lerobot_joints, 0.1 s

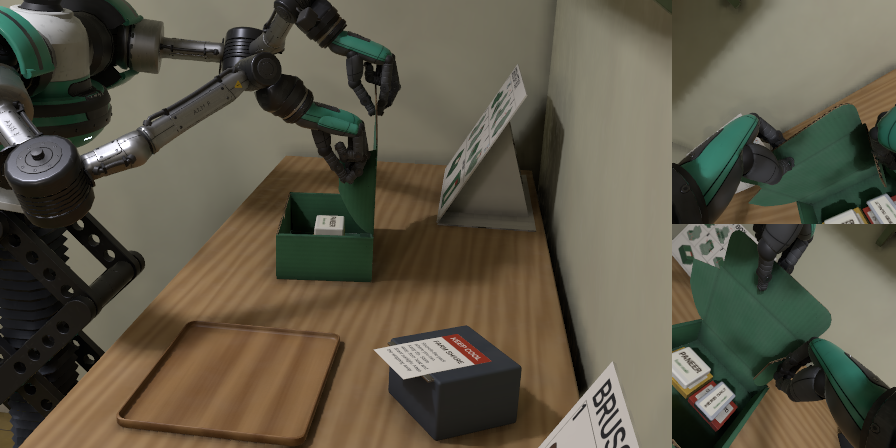R joints 62 43 -45 104 53 -67 24, 586 -122 179, 18 13 -97, 89 39 22, 0, tips 15 44 124, 23 51 125, 7 50 125, -10 40 64, -22 39 58. L joints 88 14 -62 84 34 -94 60, 618 11 263, 18 2 -98, -98 -12 -18, 0, tips 16 -38 123, 24 -49 125, 8 -50 123, -10 -43 56, -22 -41 51. Torso joints 270. Base. Camera 770 -1414 533, -14 94 -32, 99 16 2
{"right_j1.pos": 62.0, "right_j2.pos": 43.4, "right_j3.pos": -45.4, "right_j4.pos": 104.4, "right_j5.pos": 52.9, "right_j6.pos": -67.1, "right_j7.pos": 24.1, "right_grip.pos": 0, "right_thumb_x.pos": 15.1, "right_thumb_y.pos": 44.2, "right_thumb_z.pos": 123.6, "right_index_x.pos": 22.6, "right_index_y.pos": 50.7, "right_index_z.pos": 124.8, "right_middle_x.pos": 6.7, "right_middle_y.pos": 49.7, "right_middle_z.pos": 124.6, "right_ring_x.pos": -9.9, "right_ring_y.pos": 40.0, "right_ring_z.pos": 64.0, "right_little_x.pos": -21.6, "right_little_y.pos": 39.4, "right_little_z.pos": 57.5, "left_j1.pos": 87.9, "left_j2.pos": 14.4, "left_j3.pos": -62.3, "left_j4.pos": 83.5, "left_j5.pos": 34.1, "left_j6.pos": -94.1, "left_j7.pos": 60.1, "left_grip.pos": 0, "left_thumb_x.pos": 15.9, "left_thumb_y.pos": -37.5, "left_thumb_z.pos": 123.4, "left_index_x.pos": 23.8, "left_index_y.pos": -49.1, "left_index_z.pos": 125.0, "left_middle_x.pos": 7.7, "left_middle_y.pos": -49.7, "left_middle_z.pos": 122.7, "left_ring_x.pos": -10.3, "left_ring_y.pos": -43.0, "left_ring_z.pos": 55.6, "left_little_x.pos": -22.2, "left_little_y.pos": -41.3, "left_little_z.pos": 50.8, "t1.pos": 269.5, "forward.pos": 0.0, "left.pos": 0.0, "turn_left.pos": 0.0}

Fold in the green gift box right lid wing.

{"right_j1.pos": 57.0, "right_j2.pos": 41.6, "right_j3.pos": -48.0, "right_j4.pos": 111.8, "right_j5.pos": 28.8, "right_j6.pos": -62.9, "right_j7.pos": 40.2, "right_grip.pos": 0, "right_thumb_x.pos": 19.0, "right_thumb_y.pos": 74.7, "right_thumb_z.pos": 107.5, "right_index_x.pos": 19.5, "right_index_y.pos": 36.9, "right_index_z.pos": 118.5, "right_middle_x.pos": 4.1, "right_middle_y.pos": 35.7, "right_middle_z.pos": 116.4, "right_ring_x.pos": -9.9, "right_ring_y.pos": 39.9, "right_ring_z.pos": 61.1, "right_little_x.pos": -20.9, "right_little_y.pos": 39.3, "right_little_z.pos": 56.4, "left_j1.pos": 87.3, "left_j2.pos": 14.3, "left_j3.pos": -62.8, "left_j4.pos": 83.0, "left_j5.pos": 33.9, "left_j6.pos": -93.4, "left_j7.pos": 60.1, "left_grip.pos": 0, "left_thumb_x.pos": 19.9, "left_thumb_y.pos": -66.2, "left_thumb_z.pos": 109.6, "left_index_x.pos": 18.9, "left_index_y.pos": -34.3, "left_index_z.pos": 117.5, "left_middle_x.pos": 5.2, "left_middle_y.pos": -40.4, "left_middle_z.pos": 117.6, "left_ring_x.pos": -10.4, "left_ring_y.pos": -42.8, "left_ring_z.pos": 55.4, "left_little_x.pos": -21.7, "left_little_y.pos": -41.4, "left_little_z.pos": 50.8, "t1.pos": 269.1, "forward.pos": 0.0, "left.pos": 0.1, "turn_left.pos": 0.0}
